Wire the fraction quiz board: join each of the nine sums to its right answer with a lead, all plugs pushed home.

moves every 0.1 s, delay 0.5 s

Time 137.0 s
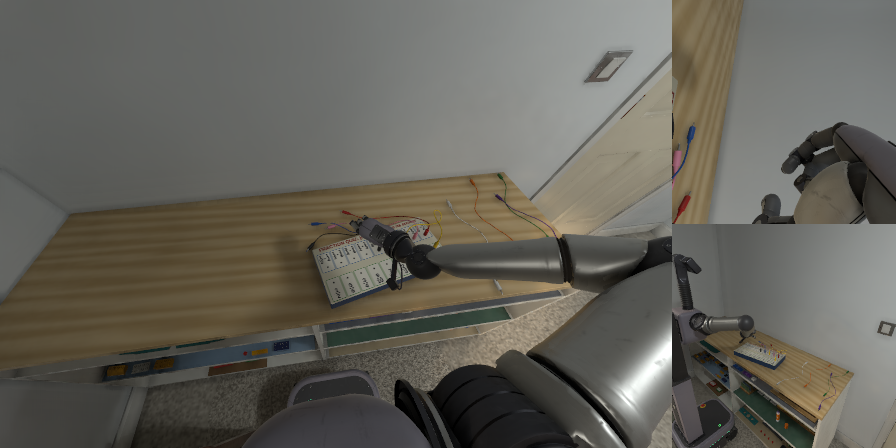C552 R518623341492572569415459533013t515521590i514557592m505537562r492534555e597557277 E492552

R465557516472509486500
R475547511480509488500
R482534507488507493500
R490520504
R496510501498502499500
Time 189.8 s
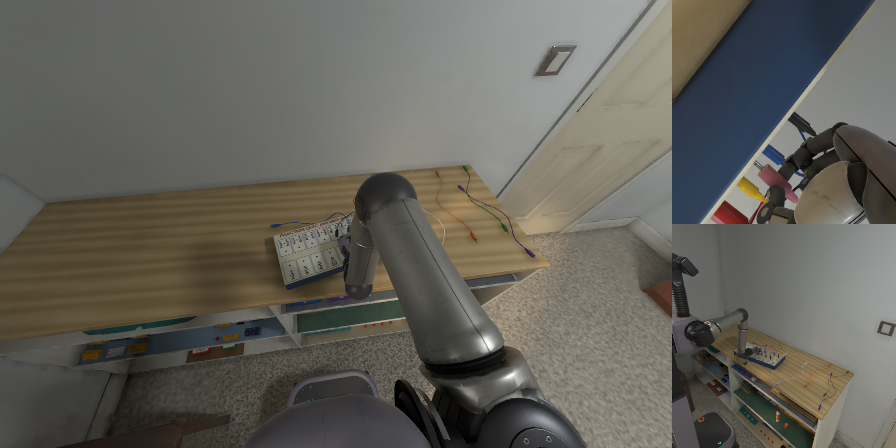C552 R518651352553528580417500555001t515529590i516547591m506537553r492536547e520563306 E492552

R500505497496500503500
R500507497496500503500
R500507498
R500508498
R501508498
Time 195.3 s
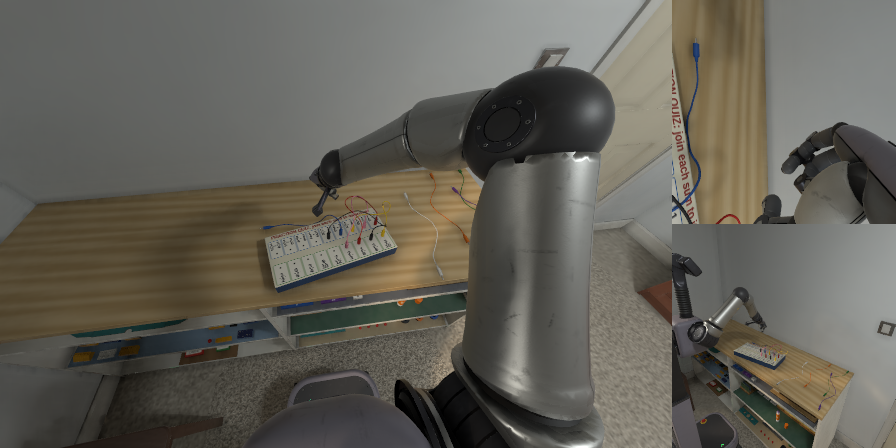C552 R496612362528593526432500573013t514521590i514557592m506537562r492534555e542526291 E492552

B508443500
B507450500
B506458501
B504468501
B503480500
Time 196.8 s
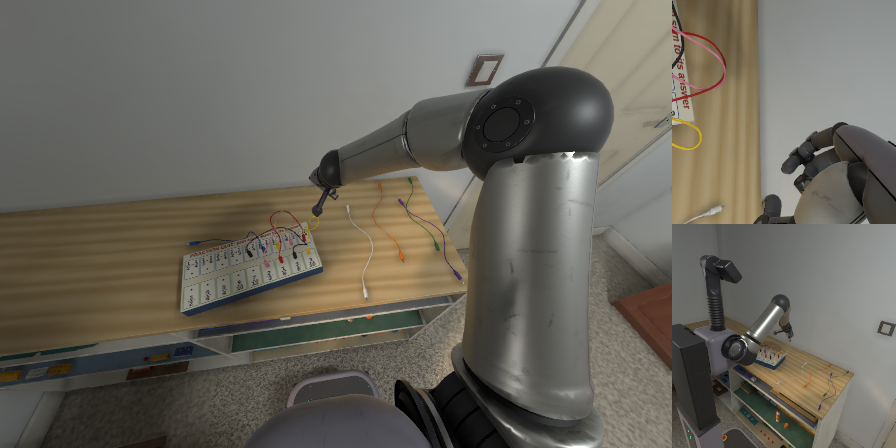C552 R496612362527593526431500573013t514521590i514557592m506537562r492534555e541526291 E492552

R532532442490470500500
R532537440489469498500
R531541441488468498500
R530547445486469499500
R529551450484470502500
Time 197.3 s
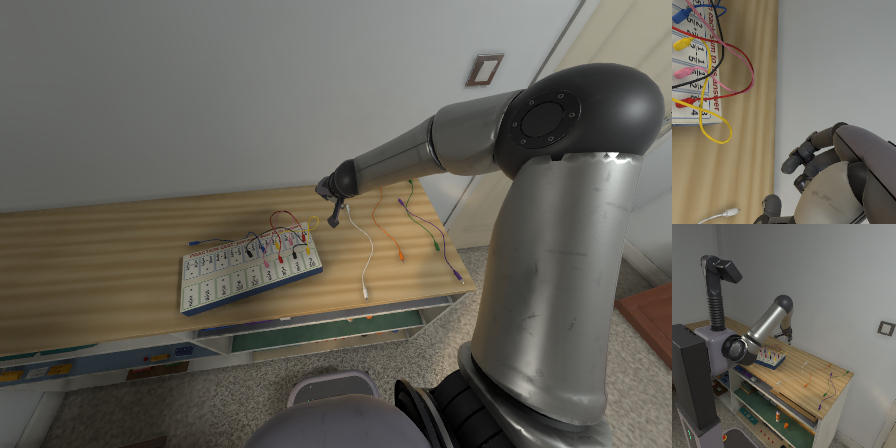C552 R501616354523594525421503561013t514521590i514557592m506537562r492534555e548525289 E492552

R525553458484472505500
R521550466484475507500
R515542475488482507500
R510532482492489506500
R505519490
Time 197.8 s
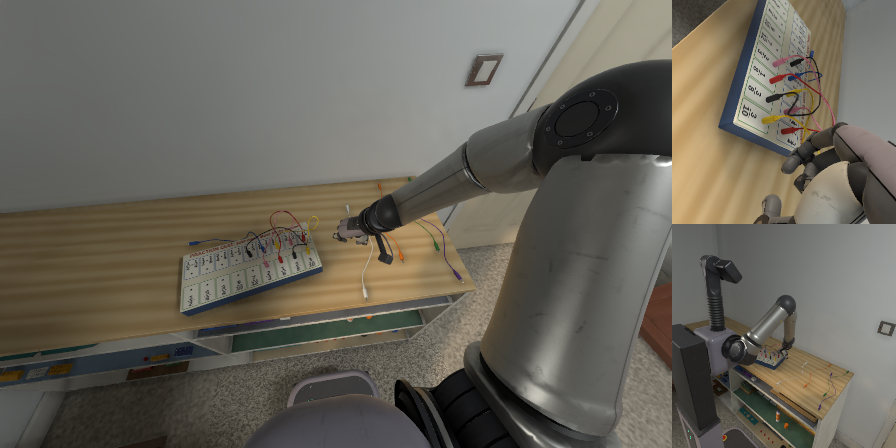C552 R514632331514597519402510520013t514521590i514557592m506537562r492534555e553524288 E492552

R502508495
R500502498
hold
hold
R500508497500501500500
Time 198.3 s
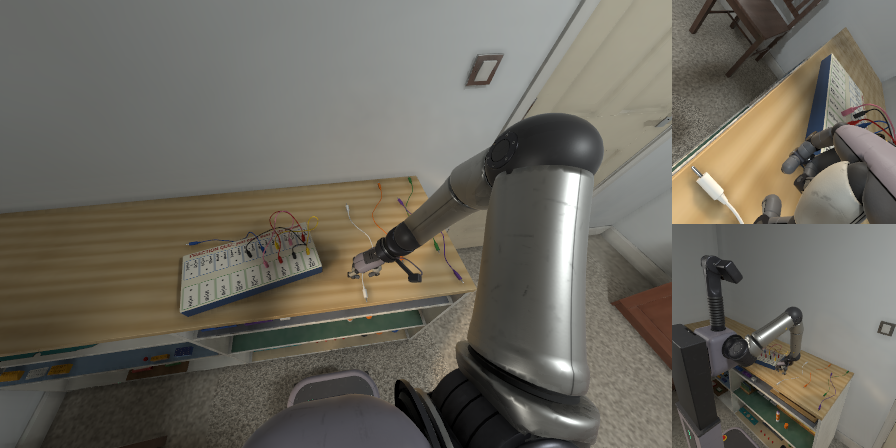C552 R522652316501600502401502486013t514521590i514557592m506537562r492534555e555539298 E492552

R501518494499502500500e517518504
R502529492499503500500e528531505
R502535492500504500500e534539504
R501533494e528537503
R501526497
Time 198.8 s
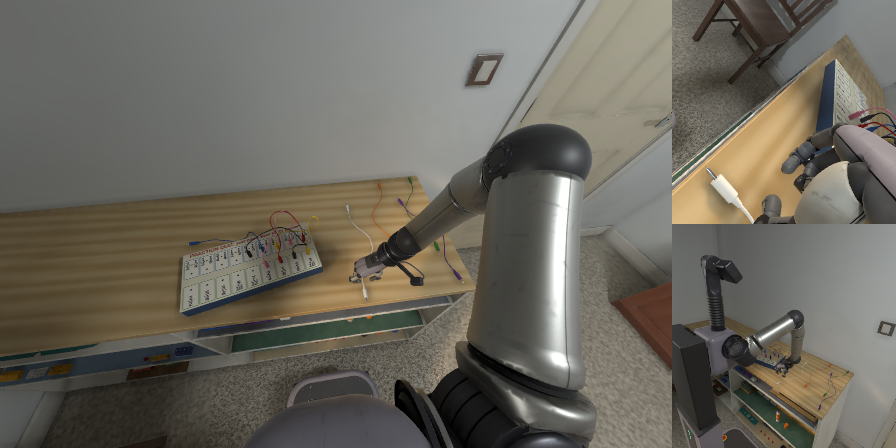C552 R522654315500600500401500484013t514521590i514557592m506537562r492534555e556541299 E492552

R500516498
R499508499t501504500i501495500
R499504499t501505500
Ri501495500
Ri500495500
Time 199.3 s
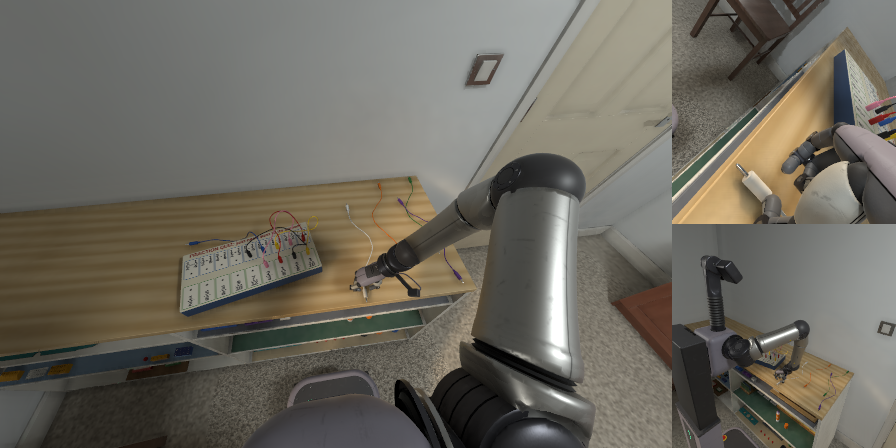C552 R523665312500600499401500488013t514521590i514557592m506537562r492534555e566553301 E492552

R500499500i500495500
Rt500502500i501495500
R499497500t500502500i501495500
R499493499t500501499i501497499
R499489499t500508496i501492495m500500498r500500498
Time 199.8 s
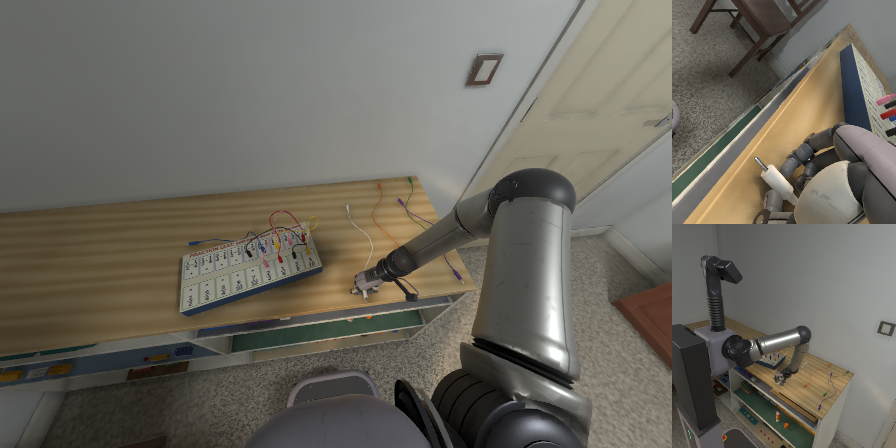C552 R523670312500600500401500489007t515525590i515553592m506537562r492534555e568557302 E492552

R499491499t502514492i503487490m500500497
Rt502516491i503486490r500500497
Rt502517491i503485490m500500497
Rt502516492r500500498
Rm500500497r500500498
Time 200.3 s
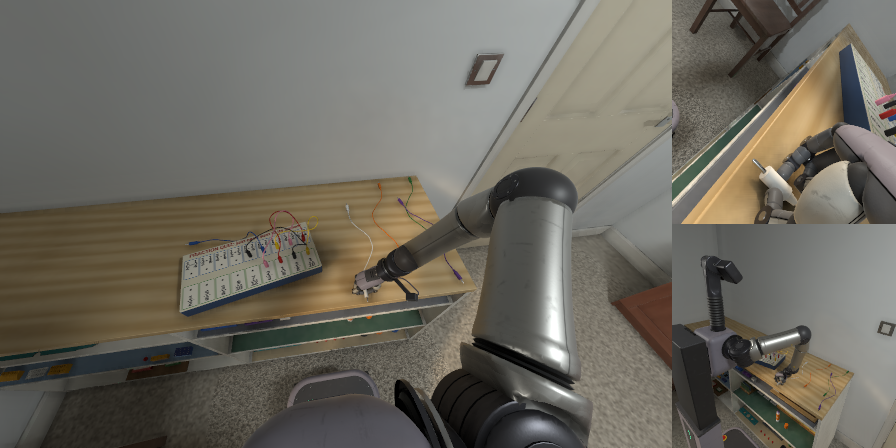C552 R523669312500600500401500489003t515526591i516548592m506537562r492534555e568557301 E492552

Rr500500498
hold
Rm500500498r500500498
R499499500
hold
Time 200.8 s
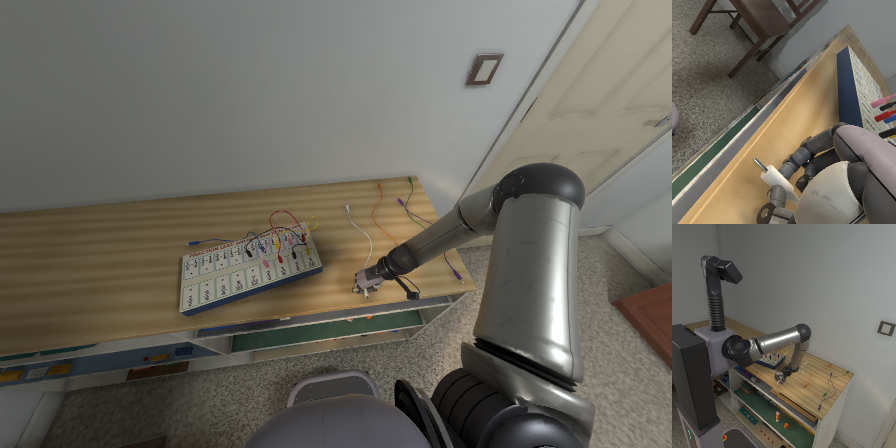C552 R523667312500600500401500489000t515529589i516547591m506537558r492534552e568555301 E492552

Ri503484489m500501498r500501499
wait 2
R499488499500501500500
R499475500500502500500r500501499
R498456504500503500500
R496442508501505499500e488447479
R494431515504505498500e480440473
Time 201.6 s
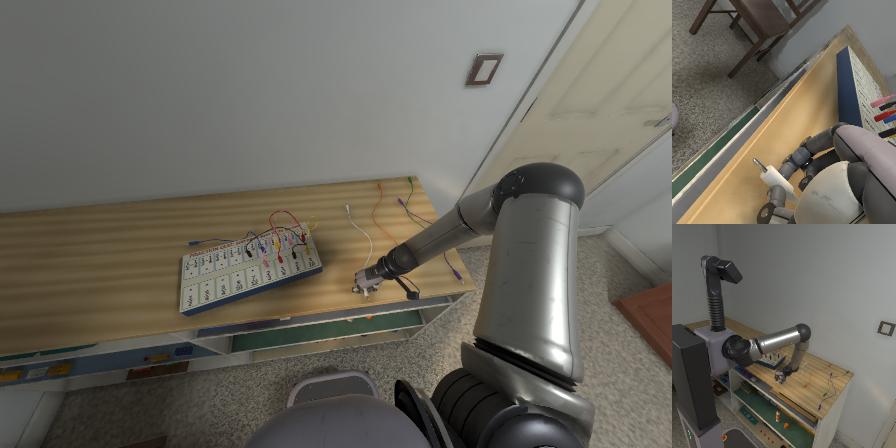C552 R523667312500600500401500489001t515529589i516547591m506538553r492535548e568555301 E492552

R491426522506505497500e474438467
R490425528509505497500e470442463
R489426532510505496500e468449461
R488427534511506496500e467456461
R487427536512507496500e467464462
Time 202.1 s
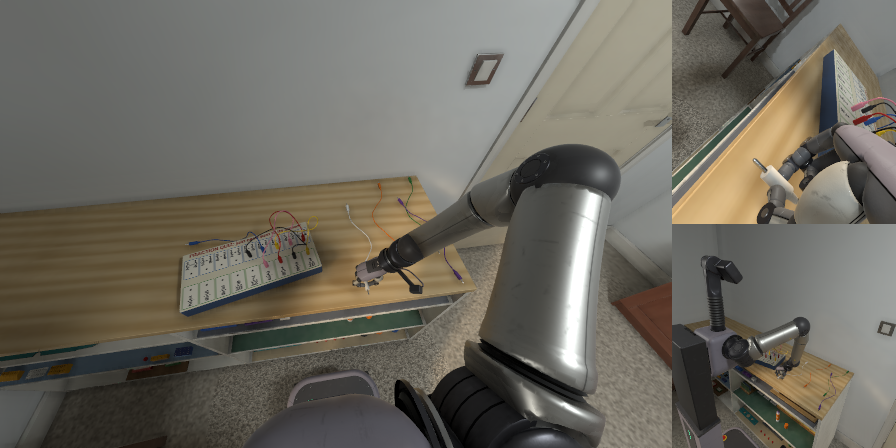C552 R523655314500600500400500492001t515529589i516547591m506538553r492536547e566543297 E492552

R486429540512507497500e467472466
R484431543512508498500e468480473
R483435547512509498500e468488482
R482438551511509499500e469494491
R481443555510509500500e470501501
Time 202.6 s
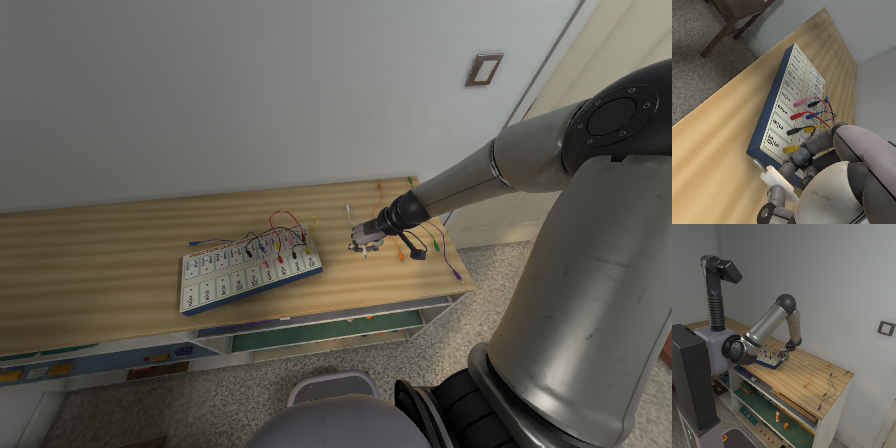C552 R519624326505599512400505500001t515529589i516546591m506538553r492536547e555520282 E492552

R481446558510510501500e472506510
R481452557510509502500e475511516
R482457554509508503500
R485466544507507503500
R489475533505505503500
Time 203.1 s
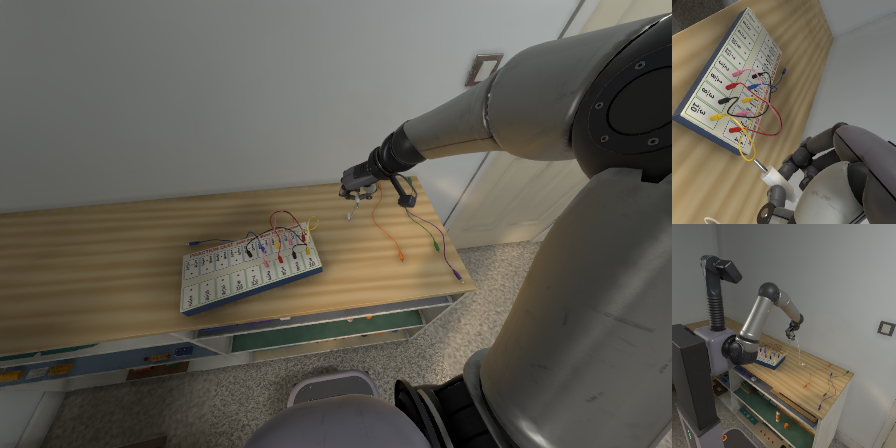C552 R513595345511595528401508513001t515529589i516547591m506538553r492536547e541511271 E492552

R493485518504503502500
R497492508
hold
hold
R499500499
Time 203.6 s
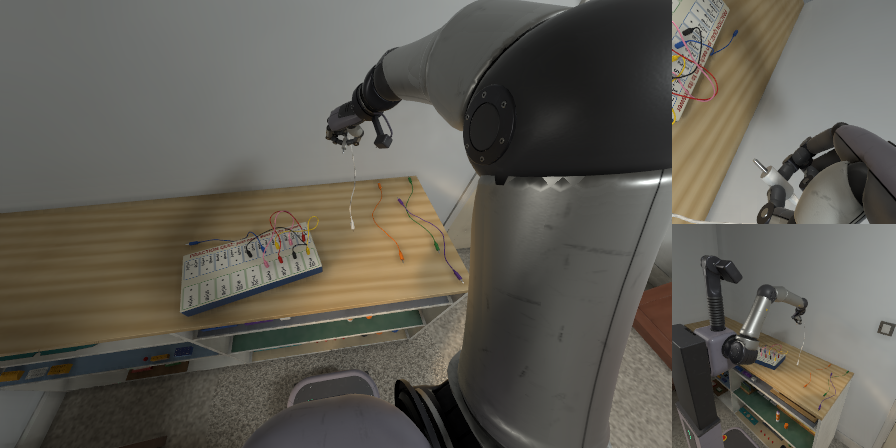C552 R506575369513592538404503526001t515529589i516547591m506538553r492536547e530516277 E492552

hold
hold
Rt503515493
hold
hold
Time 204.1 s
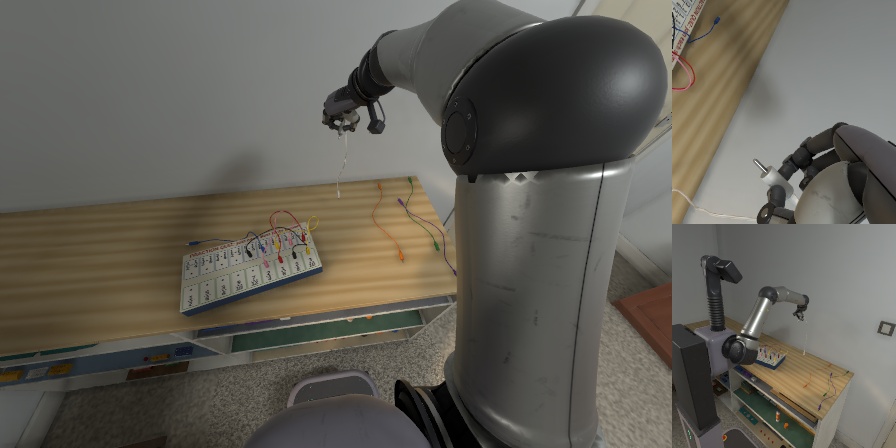C552 R505572374512591540404500529001t515529589i516547591m506538553r492536547e529517280 E492552

hold
hold
hold
hold
hold
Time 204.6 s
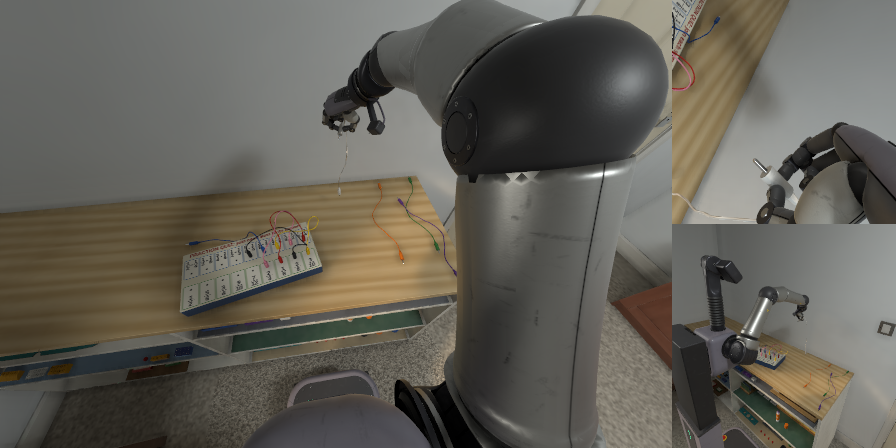C552 R504572374512591541404500529001t515529589i516546591m506538553r492536547e529517280 E492552

hold
hold
hold
hold
hold
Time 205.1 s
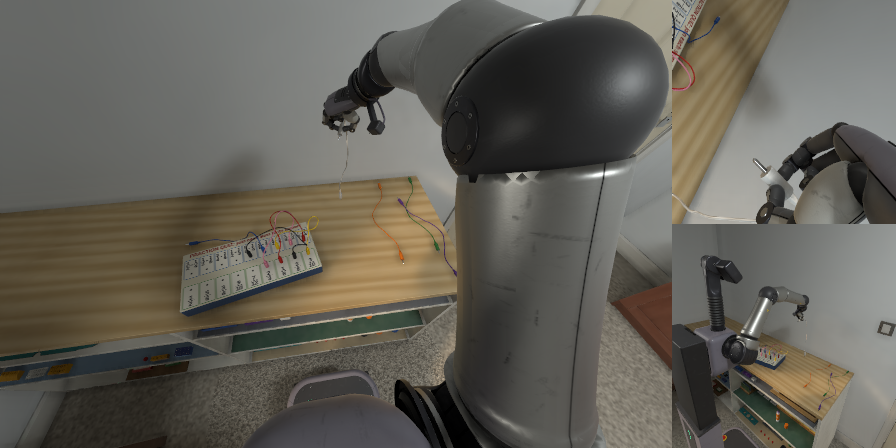C552 R504572374512591541404500529001t515529590i516546591m506538553r492536547e530517280 E492552

hold
hold
hold
hold
hold
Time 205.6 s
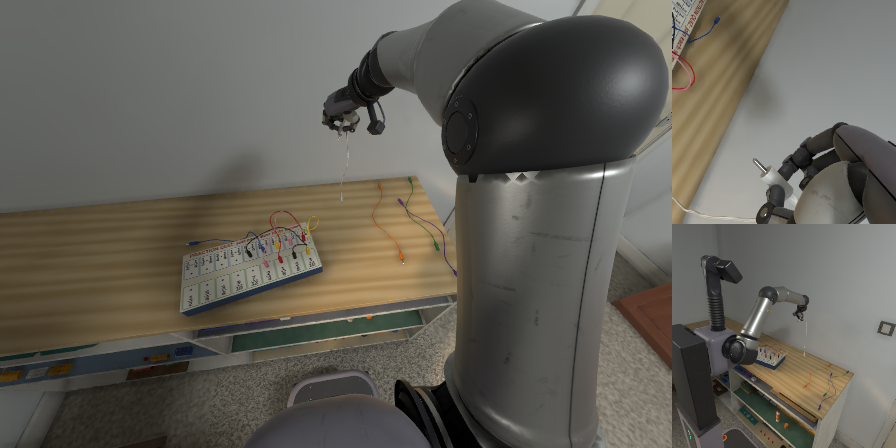C552 R504572374512591541404500529001t515529590i516546591m506538553r492536547e529517280 E492552

hold
hold
hold
hold
hold
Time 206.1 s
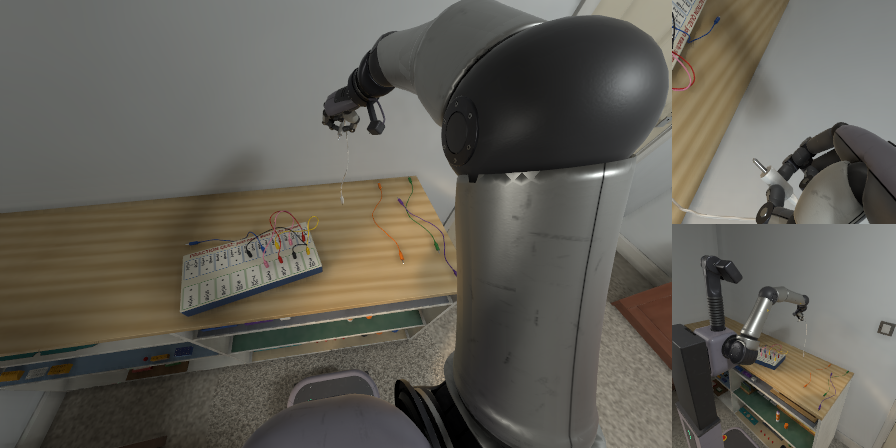C552 R504572374512591541404500529001t515529590i516546591m506538553r492536547e529517280 E492552

hold
hold
hold
hold
hold
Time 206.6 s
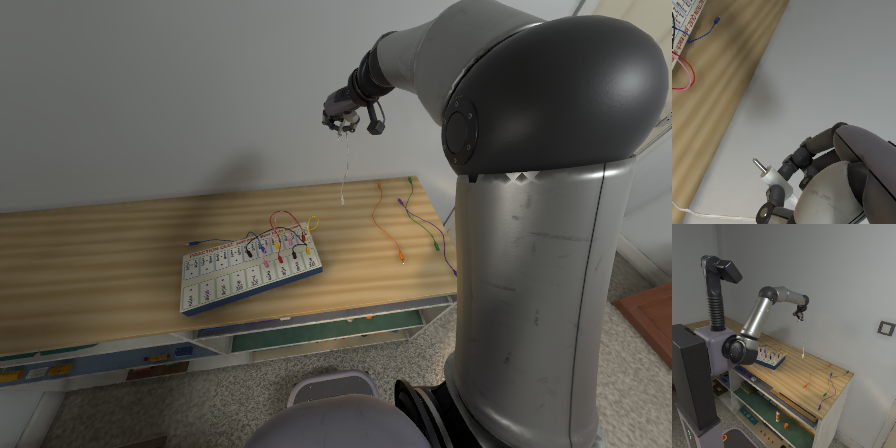C552 R504572374512591541404500529001t515529590i516546591m506538553r492536547e529517280 E492552

hold
hold
hold
hold
hold
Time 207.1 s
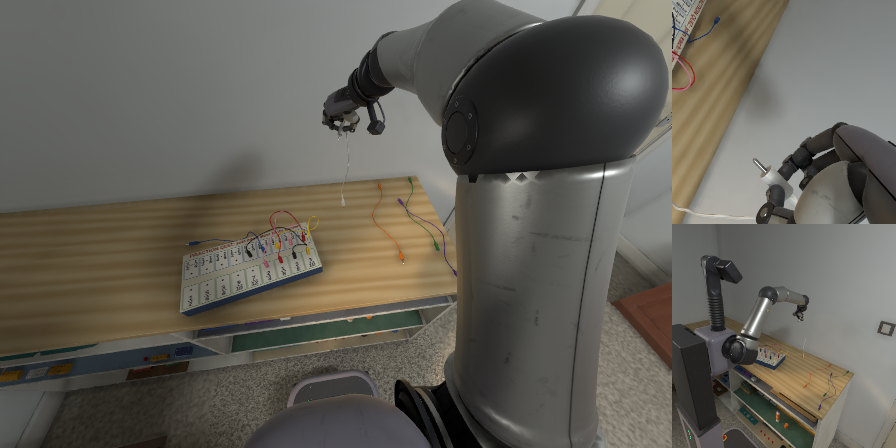C552 R504572374512591541404500529001t515529590i516546591m506538553r492536547e529517280 E492552

hold
hold
hold
hold
hold
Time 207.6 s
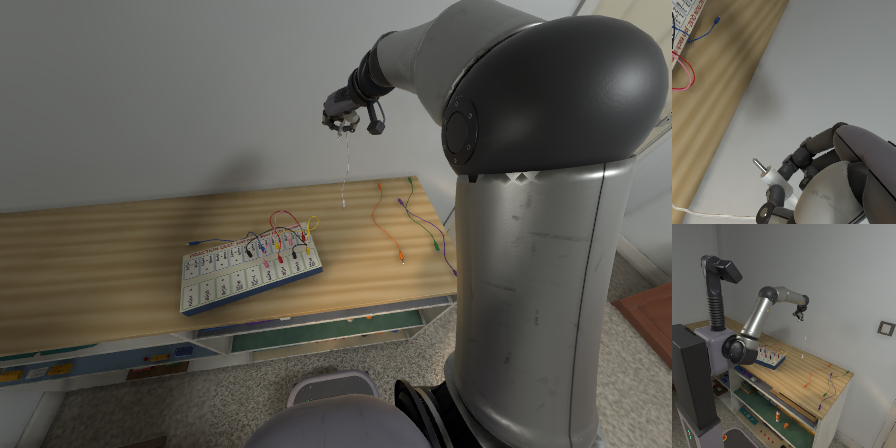C552 R504572374512591541404500529001t515529590i516546591m506538553r492536547e529517280 E492552

hold
hold
hold
hold
hold
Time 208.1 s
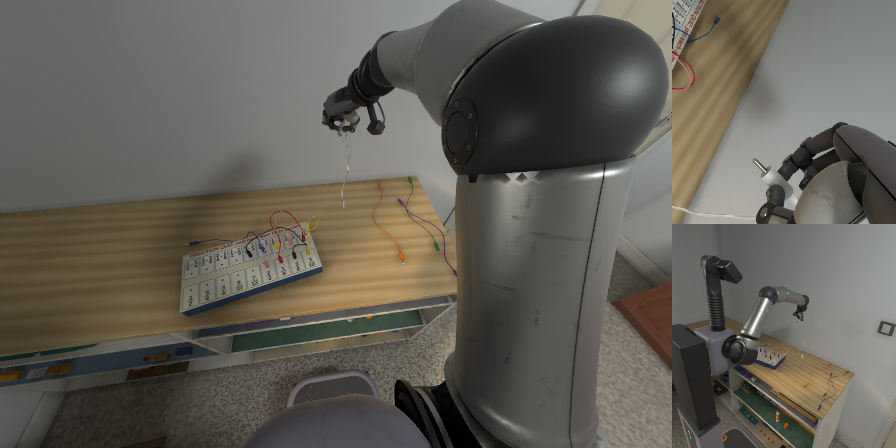C552 R504572374512591541404500529001t515529590i516546591m506538553r492536547e529517280 E492552

hold
hold
hold
hold
B500503500
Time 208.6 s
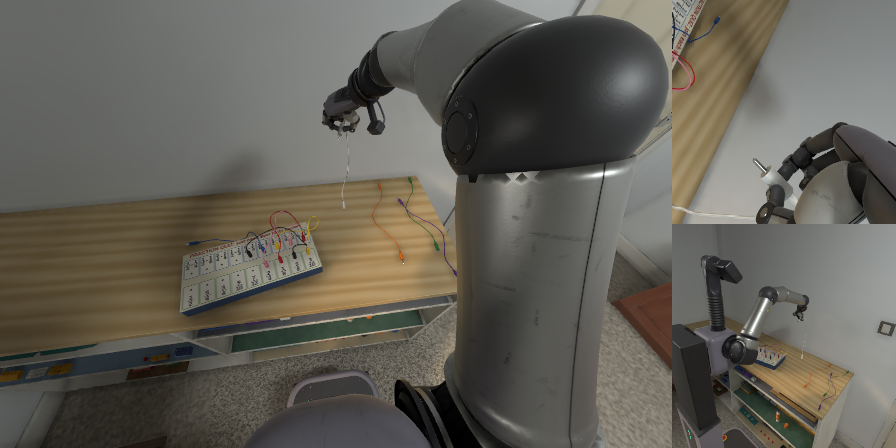C552 R504572374512591541404500529001t515529590i516546591m506538553r492536547e529517280 E492552

B500510500
B500519500
B500528500
B500536500
B500544500
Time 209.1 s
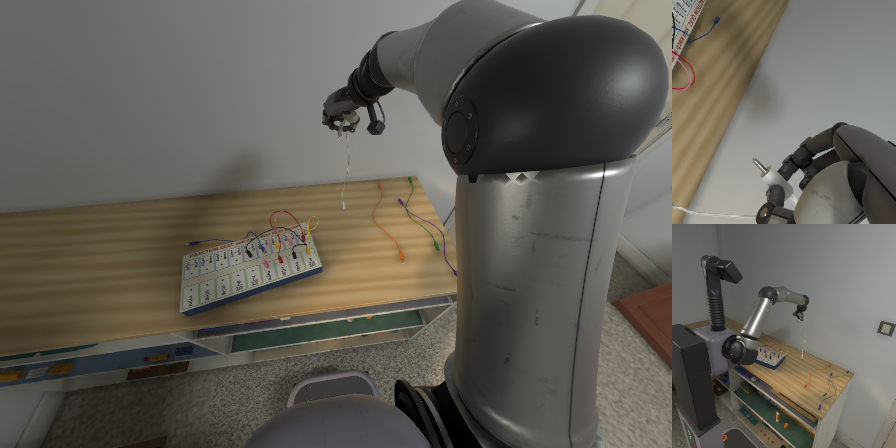C552 R504572374512591541404500529001t515529590i516546591m506538553r492536547e529517280 E492552

B501550500
B501555500
B500560500
B500564500
B501566499
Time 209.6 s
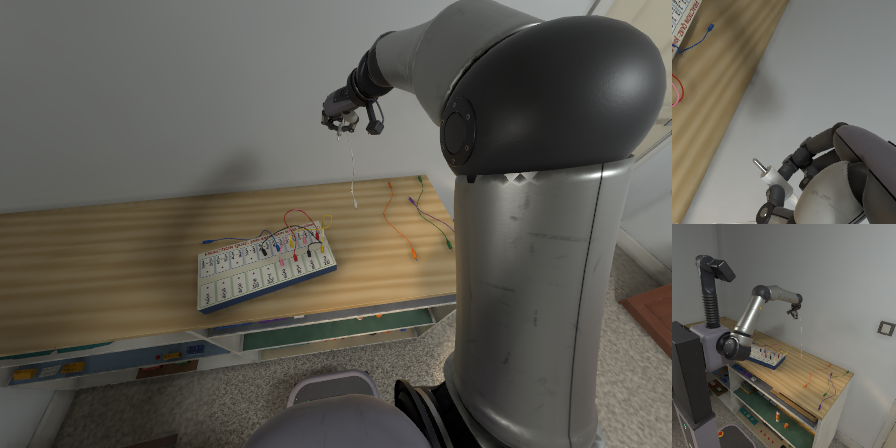C552 R504572374512591541404500529001t515529590i516546591m506538553r492536547e531517280 E492552

B501568499
B500569500
B500569500
B500567500
B500564500
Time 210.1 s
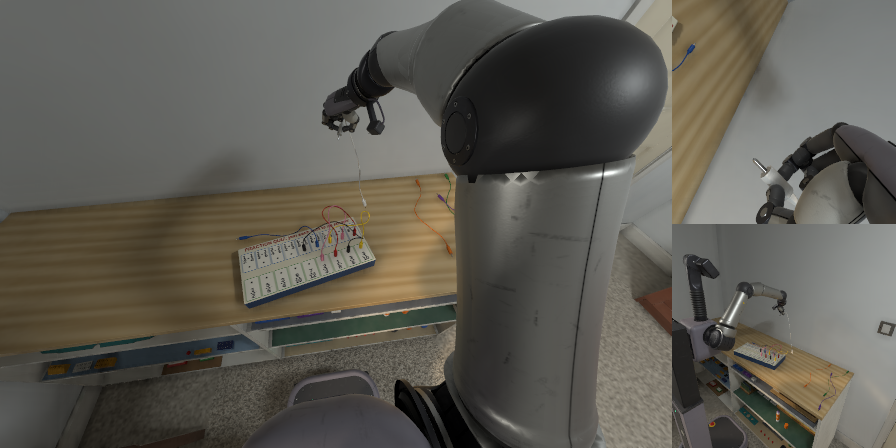C552 R504572374512591541404500529001t515529590i516546591m506538553r492536547e533517280 E492552

B501560500
B501555500
B500550500
B500543500
B500536500
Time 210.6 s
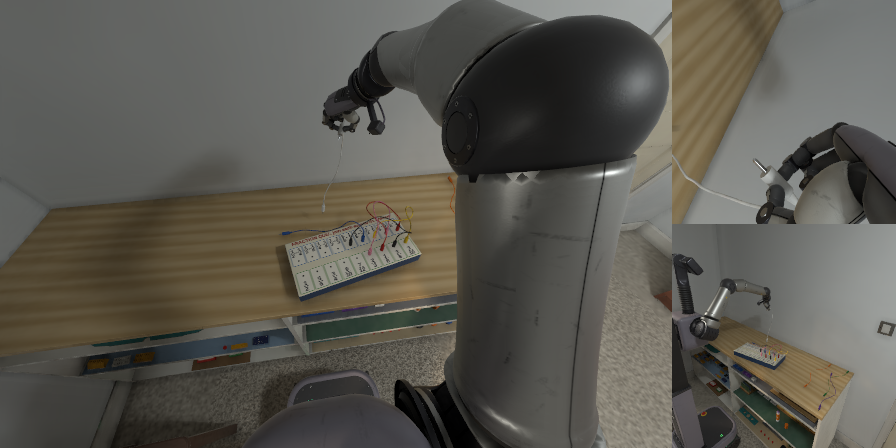C552 R505572374512591541404500529001t515529590i516546591m506538553r492536547e533517280 E492552

B500528500
B500520500
B500511500
hold
hold
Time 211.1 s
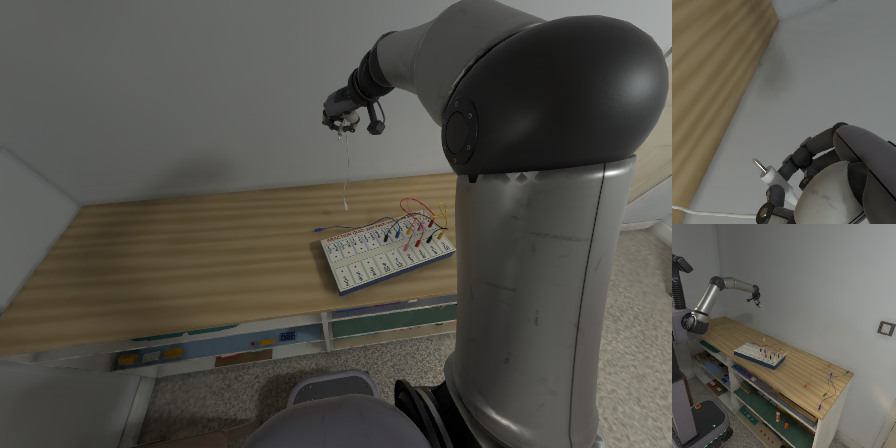C552 R505572374513591541404500529001t515529590i516546591m506538553r492536547e532517280 E492552

hold
hold
hold
hold
hold
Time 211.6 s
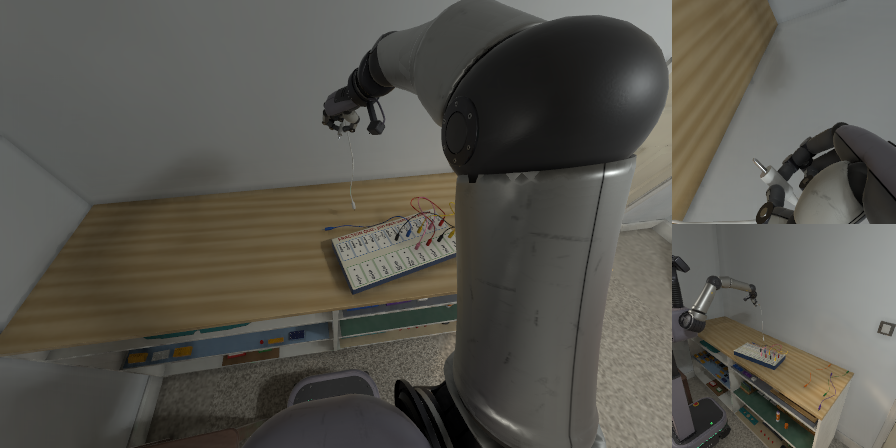C552 R505572374512591541404500529001t515529590i516546591m506538553r492536547e530517280 E492552

hold
hold
hold
hold
Rt504515493i504484488
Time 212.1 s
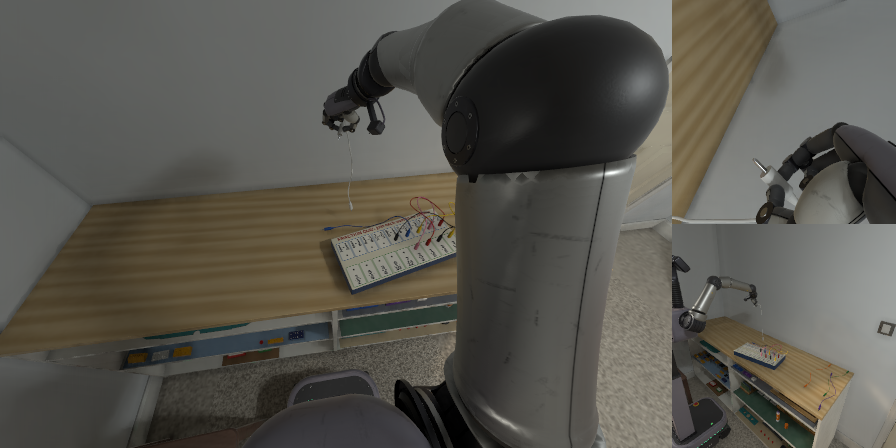C552 R504572374512591541404500529001t515529590i516546591m506538553r492536547e530517280 E492552

hold
hold
hold
hold
hold
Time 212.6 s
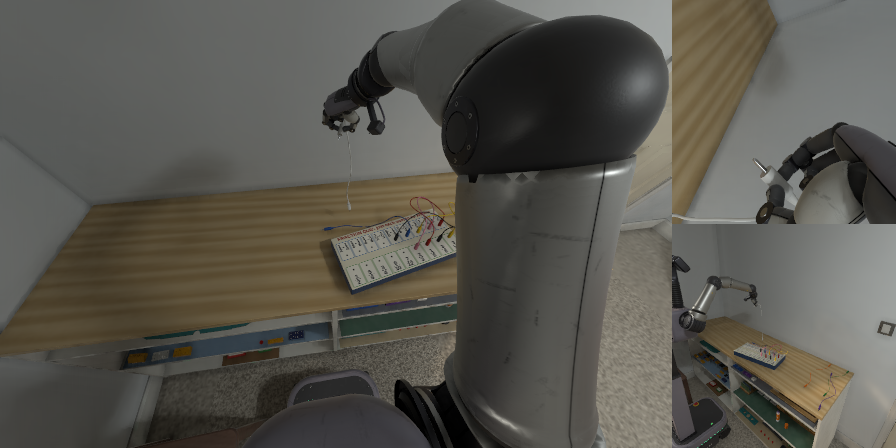C552 R504572374512591541404500529001t515529590i516546591m506538553r492536547e530517280 E492552

Rt500515492
hold
R497499497499499501500
R489498491495498504500
R479497483490496508500
